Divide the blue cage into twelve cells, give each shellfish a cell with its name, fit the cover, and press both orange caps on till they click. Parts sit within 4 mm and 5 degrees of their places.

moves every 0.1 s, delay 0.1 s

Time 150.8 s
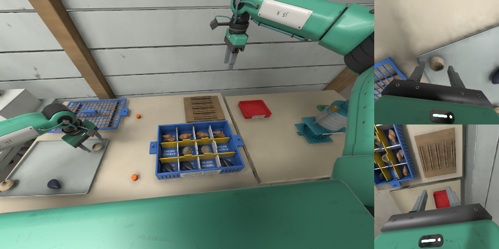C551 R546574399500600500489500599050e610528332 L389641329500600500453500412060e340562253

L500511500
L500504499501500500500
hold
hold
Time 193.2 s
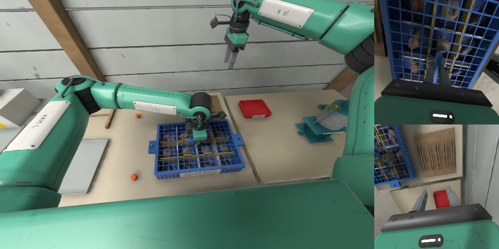C551 R546573399500600500489500599050e610528331 L511625327501600500510500401023e418564334

hold
hold
hold
hold
L499492499
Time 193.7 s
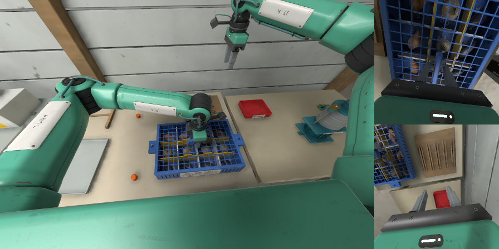C551 R546573399500600500489500599050e610528331 L511625327501600500510500401035e418564334

L498482500
L494476503
R499500498500500500497 L485476508499500500512
R494502493500500500497 L469482519
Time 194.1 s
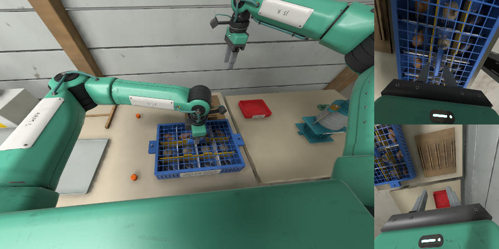C551 R546573398500600500489500599047e610528331 L506615330501600500510500401045e414559333

R487505486 L454491529500501500500
R475510476 L446497533
R466514466 L444501534500501500500
R460516459500501500500 L445502535
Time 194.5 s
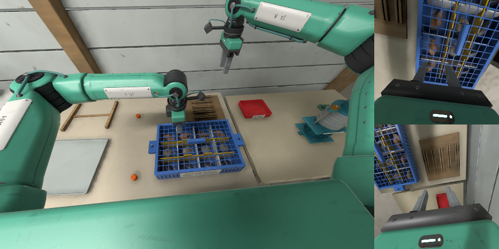C551 R535578387500600500489499599047e610528332 L483614345501600499509499400047e394557326

R458517456 L445502535500501501500
R457518455500501500500e485498507 L445502535500502501500
R457518455e480497509 L445502535e470497480
R456518455499501500500e476498511 L445501535
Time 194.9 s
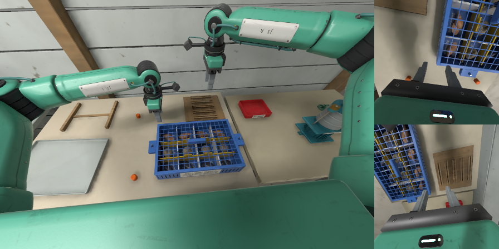C551 R518584369500600501490499600047e604527334 L461614359501600499507499400047e379557316

R456518455e473499512 L445501535501501500500
R457519456e470500512 L445502535
R457518456500501501500e466500512 L447505534500501501500
R457517455e462501512 L453516530500501501500
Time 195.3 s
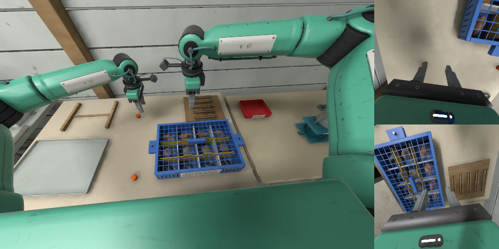C551 R497593347500600500492500600047e591527339 L434616376500600499506499400047e371557310

R458517455e458501511 L461528525
R458518456500501500500e453500509 L476534515
R457519456 L491533505501501500500
R457518455499501501500 L500523500
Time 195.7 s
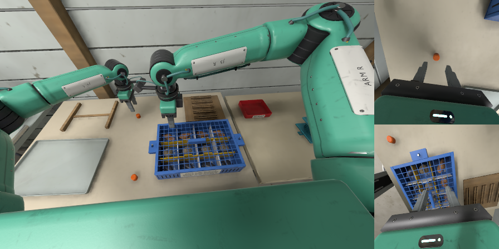C551 R480600330501600500493500600047e570527343 L426629382501600499505499400047e370563308

R458517455 L501512499
R458518456 L502505499
R458518456500501500500
R458519456
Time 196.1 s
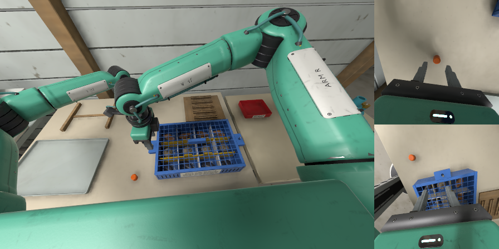C551 R462607311501600500494500600047e545530343 L426632382501600500504500400047e370564308

R459523457
R465532463500501501500e450515488
R473540470
R485539483
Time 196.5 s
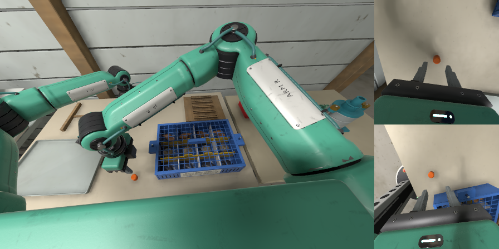C551 R445623293501600499495501600047e523536338 L426632382501600500504500400047e370564309

R495532493
R500521499
R502512500
hold
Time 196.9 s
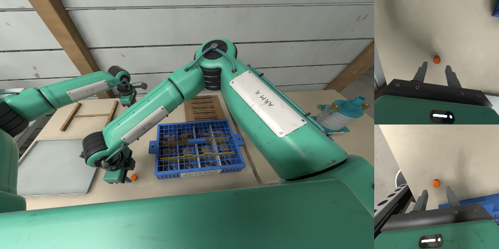C551 R445631293500600499495501600047e519542337 L426632382501600500504500400047e370564308

R501501499
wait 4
L502500500
hold
hold
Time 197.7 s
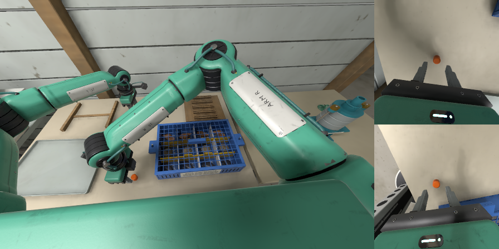C551 R445631293500600499495501600047e519542337 L426632382501600500504500400047e370564309

hold
R500509499500500500493
R499518499
R499525498501500500500 L501500499
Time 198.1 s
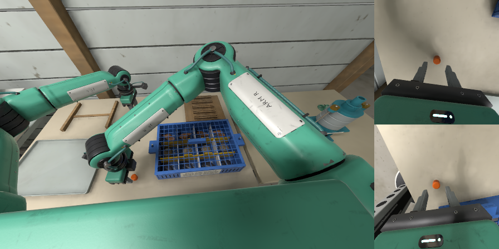C551 R444636293500600499495501600040e518545337 L426632382501600500504500400047e370564309

R500527499e496520500
R501520499e500524502
R501511500e505519504
R501505500
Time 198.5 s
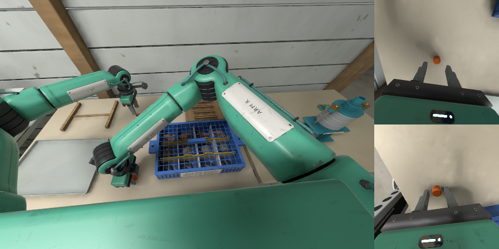C551 R444644293500600500495500600040e517553337 L426632382501600500504500400047e370564309

R501502499
hold
R501500499500500500474
hold
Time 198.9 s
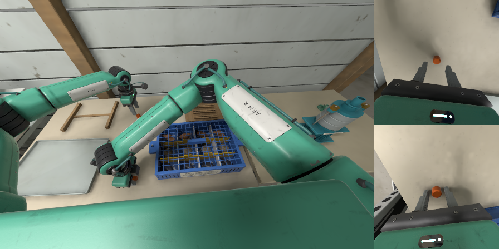C551 R444644293500600500495500600026e517554337 L426632382501600500504500400047e370565309

hold
hold
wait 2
R501491499
R501480499
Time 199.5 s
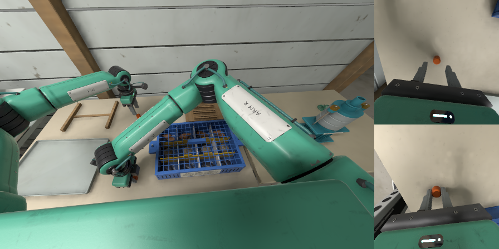C551 R444642293500600500495500600023e518553337 L426632382501600500504500400047e370564309

R501463499
R501450499
R502450500
R506458501
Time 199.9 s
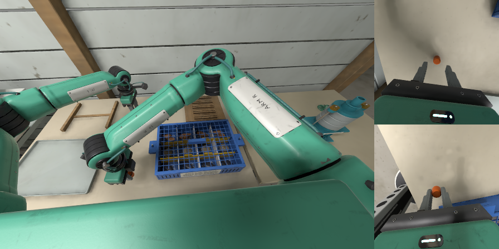C551 R444626293500600500495500600023e521543338 L426632382501600500504500400047e370565309

R523471506
R542482512
R555491517
R561497520
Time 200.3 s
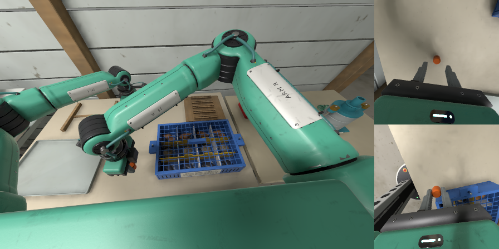C551 R460614298500600500495500600023e538536343 L426632382501600500504500400047e370565309

R564500520
R565500520
R565500520e573497499
R564501520e575497493
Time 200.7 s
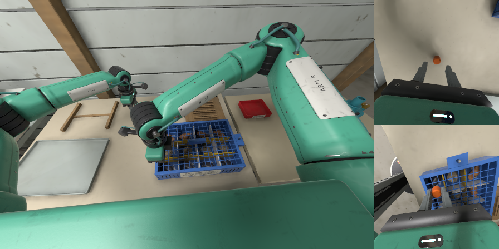C551 R488613307500600500496500600023e569535346 L426632382501600500504500400047e370564309

R564501520e576500487
R564500521e578502480
R565501521e578503472
R565501520e576506465
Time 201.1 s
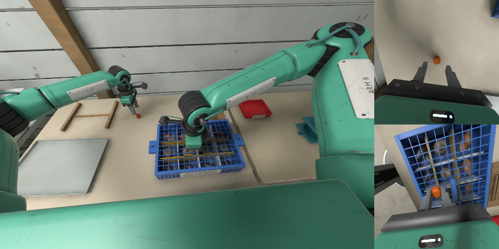C551 R512612316499600500495500600023e603535337 L426632382501600500504500400047e370564309

R564500520e573507458
R564500520e567509452
R564501520e563512447
R561501519e551513448
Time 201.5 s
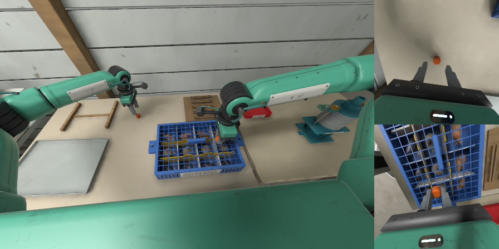C551 R543612326499600500495500600023e634539316 L426632382501600500504500400047e370564309

R551500516e537511456
R538500512
R523501508
R512501504
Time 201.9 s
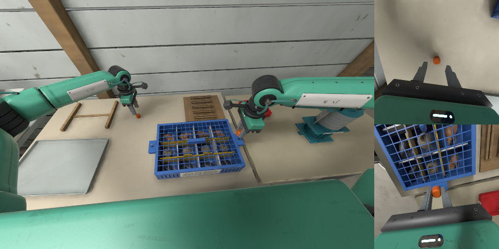C551 R559612331499600500496500600023e646543301 L426632382501600500504500400047e370564309

hold
hold
hold
hold
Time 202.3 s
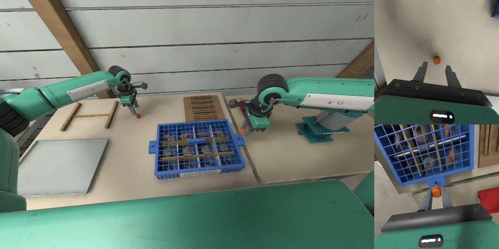C551 R561612332500600500495500600023e647544300 L426632382500600500504500400047e370564309

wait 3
R499507500
R499513500
R500515499
R500514499
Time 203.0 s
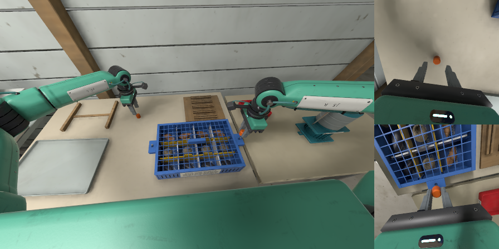C551 R561616332500600500495500600023e647545301 L426632382500600500504500400047e370564309

R500511499
R500507500500500500500
R500504499
hold
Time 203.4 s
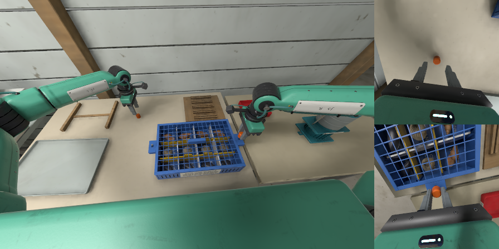C551 R561620332500600500495500600023e646547302 L426632382500600500504500400047e370564309

hold
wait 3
R500502499
R500504499
R500506499
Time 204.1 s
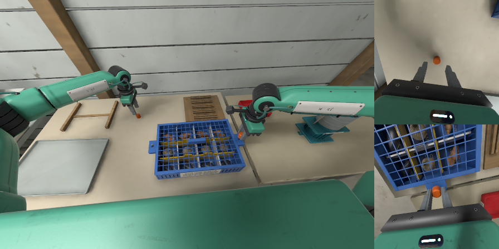C551 R561620332500600500495500600023e646547302 L426632382500600500504500400047e370564309

R500506499
R500504499
hold
hold
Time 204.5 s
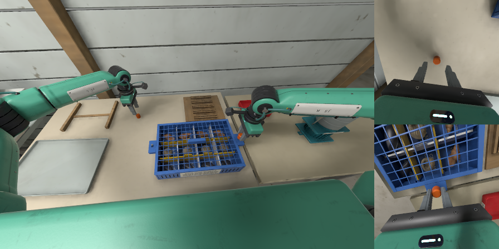C551 R561622332500600500495500600023e646547302 L426632382500600500504500400047e370564309

hold
R500502499
R500504499
R500505499
R500504499500500500510
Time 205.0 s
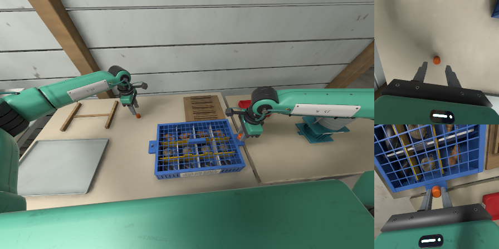C551 R561623332500600500495500600023e646548302 L426632382500600500504500400047e370564309

R500502499500500500508
hold
hold
R499499499
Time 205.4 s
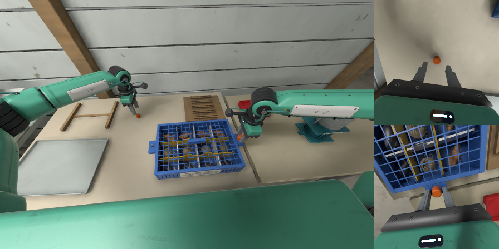C551 R561624332500600500495500600031e646548302 L426632382500600500504500400047e370564309

R499491499
R499484499e501491498
R500487498
R500495499
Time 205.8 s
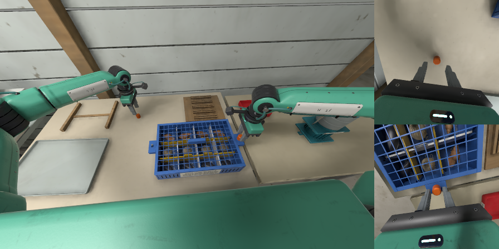C551 R561619332500600500495500600031e646546302 L426632382501600500504500400047e370564309

hold
hold
R500500499500500500469
R500501499
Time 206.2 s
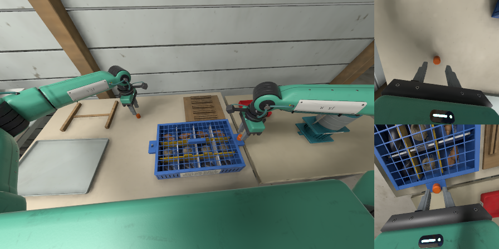C551 R561619332500600500495500600028e646546302 L426632382500600500504500400047e370564309

hold
hold
R500501499
R500503499
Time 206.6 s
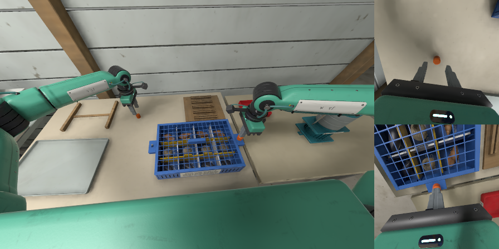C551 R561619332500600500495500600000e646546302 L426632382500600500504500400047e370564309

R500505499
R500504499
hold
hold
